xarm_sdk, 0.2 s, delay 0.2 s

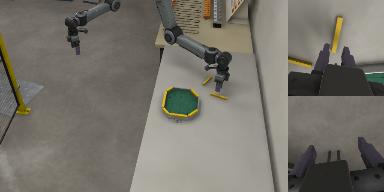R 491 -101 59, 0 0 -100, 0 -100 0, 94. L -137 710 71, 0 0 -100, 82 58 0, 29. Base. Camera 949 1812 1301, -35 -67 -66, -89 46 1
right.set_servo_cartesian([491.0, -100.8, 59.3, -180.0, 0.0, 0.0])
right.set_gripper_position(850)
left.set_servo_cartesian([-137.0, 709.7, 70.5, -180.0, -0.2, 125.3])
left.set_gripper_position(262)
base.move(0.0, 0.0, 0.0)

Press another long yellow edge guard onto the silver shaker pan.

right.set_servo_cartesian([490.8, -100.8, 59.3, -180.0, 0.0, 0.0])
left.set_servo_cartesian([-139.0, 712.5, 54.3, -180.0, -0.2, 125.4])
base.move(0.0, -0.1, 0.0)
